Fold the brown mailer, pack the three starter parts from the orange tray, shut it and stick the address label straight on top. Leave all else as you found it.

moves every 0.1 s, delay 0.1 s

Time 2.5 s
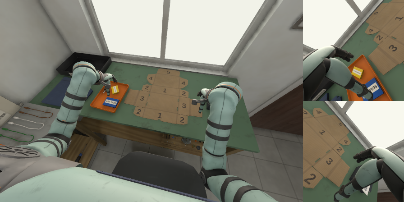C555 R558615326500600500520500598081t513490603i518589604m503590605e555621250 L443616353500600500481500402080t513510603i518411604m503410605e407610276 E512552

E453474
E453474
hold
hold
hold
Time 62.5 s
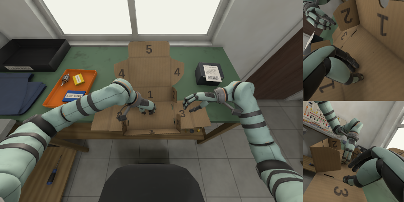C559 R541609305443578473419450529021t513523605i518556606m504556605e602609245 L495622307495600506401496488013t513474605i518448605m503448605e408592277 E500545

R502493490491507507500t500499500i500501500m500501500
R499493496491507507500t500494500i500506500m500506500
R498494499490508507500t500499500i500500499m499500500
R498494500491508507500t500494500i500505500m500506500
R498493499491508507500t500499500i500500499m500500499
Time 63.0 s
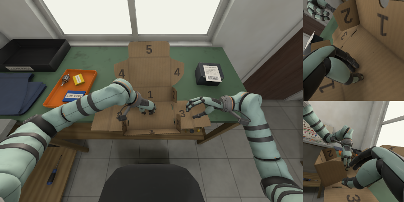C559 R542605299429564470431447549032t512517605i518562606m504562605e602611235 L495622307495600506401496488013t513474605i518448605m503448605e408592277 E500545

R498493499491507507500t500494500i500506500m500506500
R498494499491507507500t500499500i500501500m500501500
R498494500491508507500t500494499i500507500m500506500
R498493500491508507500t500499499i500501500m500501500
R498493499491508507500t501493500i500506500m500506500
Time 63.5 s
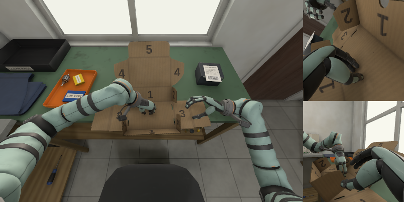C559 R541601299416547472449449569042t512512605i518567605m503567605e599614227 L495622307495600506401496488013t513474605i518448605m503448605e408592277 E500545

R497494499491508506500t501498500i500501500m500501500 Li500490503
R496495499491508506500t500493500i500507500m500507500
R494496499492508507500t500498500i500502500m500502500e487507487
R492498499492508507500t500493500i500507500m500507500e484508487
R490500499491508507500t500498500i500502500m500502500
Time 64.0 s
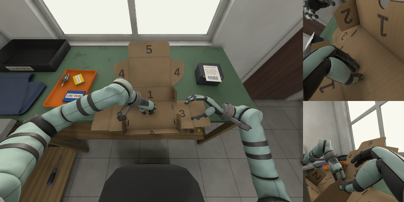C559 R539598299408534478464456582053t513507604i518573605m503573605e596616221 L495622307495600506401496488013t513474605i517449606m503448605e408592278 E500545

R488501499491508507500t500493500i500507500m500507500
R487502498491508507500t500497500i500502500m500502500 Li501489501
R486502498491508507500t500492500i500507500m500507500
R486502498491508507500t500497500i500502500m500503500
R486502498491508507500t500493500i500507500m500508500
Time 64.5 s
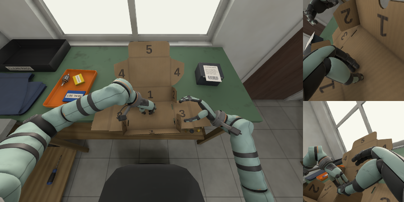C559 R531599299402516490485470594069t512499605i518580606m503580605e585620211 L495622307495600506401496488013t513474605i518448605m503448605e408592277 E500545

R487502498492507506500t500492499i500508499m500509500 Li501490502
R492504499502504504500
R498505500511501502500
R500503504511500501500e496502504
R500502508507500500500e504501510
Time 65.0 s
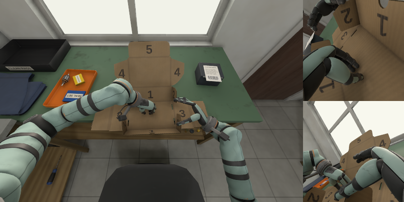C559 R527601299400508498496467594081t514490604i518589604m503589606e577622208 L495622308495600506401496488013t513474605i518448605m503448605e408592278 E500545

R500502512504500500500t498499500
R500501514t496498499
R500499512498500499500t494498499
R500497510495500499500t493498499
R500495507490500500500 Li501490502
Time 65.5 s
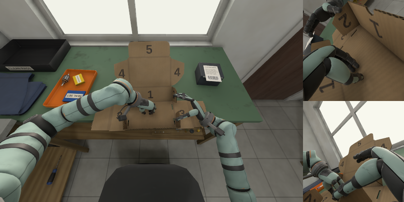C559 R526601305400508498495465594081t514489603i518589604m503589605e580622214 L495622308495600506401496488013t513474605i518448605m503448605e408592277 E500545

R500494508486501500500
R500497517485500499500t501500500
R500500528485500499500
R499502533485500499500e511496536 Li501491502
R499502532487501499500t501500500e507495534
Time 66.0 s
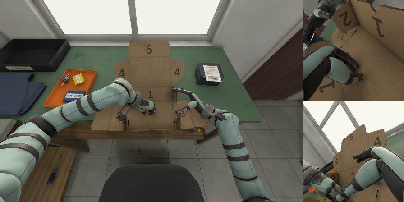C559 R526601315400509495495491599081t512489603i518589604m503589605e589619228 L495622308495600506401496488013t513474605i518448605m503448605e408592277 E500545

R500501519492501499500
R500499505
hold
hold
R501502497498500500500
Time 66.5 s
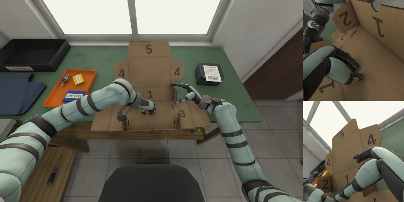C559 R526601322401509495495501600081t512489603i518589604m503589605e590618233 L495622307495600506401496488013t513474605i518448605m503448605e408592277 E500545

R501504494497500500500
R501501489500500500500
R501499485502500500500
R501498484502500500500
R501499483
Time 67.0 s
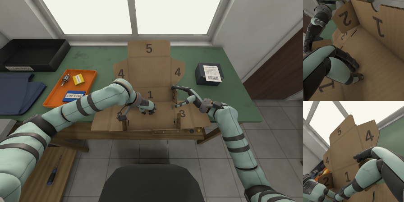C559 R526602317401509495495502600081t512489603i518589604m504590605e591618226 L495622307495600506401496488013t513474605i518448605m503448605e408592277 E500545

R500500483
R500500484
R500501484497500500500
R500502484496500500500e501499485
R501505485502499501500m498499500e494502483
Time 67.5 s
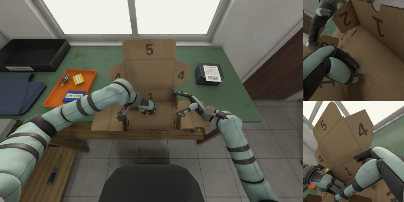C559 R527603308401509496496503600081t512489603i518589604m505590605e592618217 L495622308495600506401496488013t513474605i518448605m503448605e408592277 E500545

R499508487508499501500
R493506492506500500500m497499500
R487504497503500500500
R484503501503499500500t495500500m498499500
R484504504504500500500t493500500m498499500
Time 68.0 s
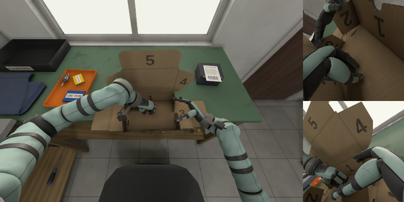C559 R524605303400508496496495600081t518490603i518589604m504590605e587619213 L495622308495600506401496488013t513474605i518448605m503448605e408592278 E500545

R486505507506500500500t491500500
R488505508506500500500t490500499
R492504506504500500500t489499499
Rt488499499
Rt488498498
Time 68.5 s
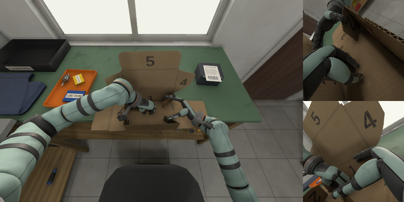C559 R518606306400509497496487599081t518491604i518589604m504589605e581622216 L495622308495600506401496488013t513474605i518448605m503448605e408592278 E500545

R499502500t487498498m497499500
hold
Rt487496497
L499503499
Rt487495497 L496490497
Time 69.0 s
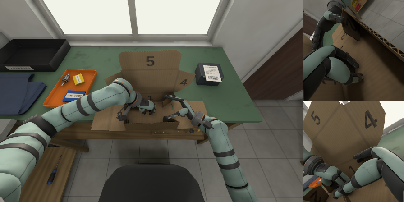C559 R517606306400509497496487599081t515492604i518589604m503589605e581622216 L495622308495600506401496488013t513474605i518447605m503448605e408592278 E500545

Rt486494496 L493474495i501492502e493487505
L489461492i500503500e489479507
Rt485495496 L485457490i499508499e483474507
Rt485495496m498500501 L481461491502501498500i499508498
L478467495503502495500
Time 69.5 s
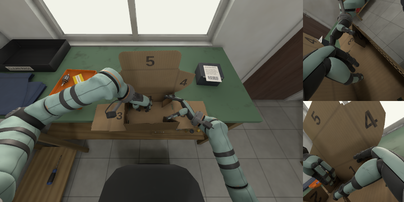C559 R517606306400509497496487599081t515491604i518589604m503590605e581622216 L488604303496600508401497488014t513474605i518446606m503448605e400581280 E500545

Rt485494495 L474476500505503491500
Rt484494495 L470485503508504488500
Rm498498500 L468488505509504487500e470511459
R500503499501499500500t484494495 L468489507509503486500e475512458
Rt484494495 L468489508510503487500e480511459
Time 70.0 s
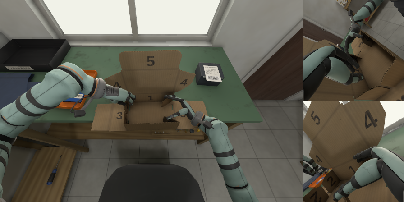C559 R517606306400509497496487599081t514490603i518589604m503590605e581622216 L473594306519596522402520496013t513474605i518448605m503448605e385582261 E500545

L468488510510504488500e486511464
Rt485494495 L471488516511504490500
L475489523511503492500
Rt486494496 L484493527507501496500
Rm498498501 L493497527
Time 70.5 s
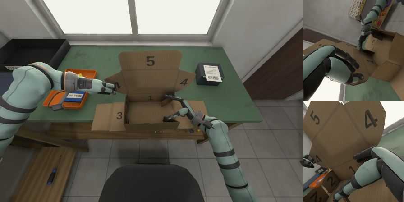C559 R517606306400509497496487599081t514489603i518589604m503590605e581622216 L459589315535586537407536506013t513474605i518448605m503448605e381586250 E500545

Rt487495496 L499498517
L500499502500499500500
L495506480495497496500
Rm497496500 L490514462490495492500m501500500
L489516455488494491500
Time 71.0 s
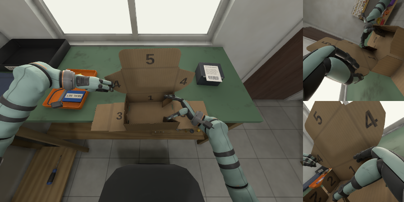C559 R517606306400509497496487599081t515489603i518589604m504590606e581622215 L456592312540586533409542500013t513474605i518448605m503448605e380588243 E500545

L489517454487494491500
Rt487495496 L489518455487494490500e500511442
L489518456487494490500t500501500i500499500m499499500e505510441
L489517461490494491500
Rt488496497 L488517468494494492500t500502500i500498500m500498500
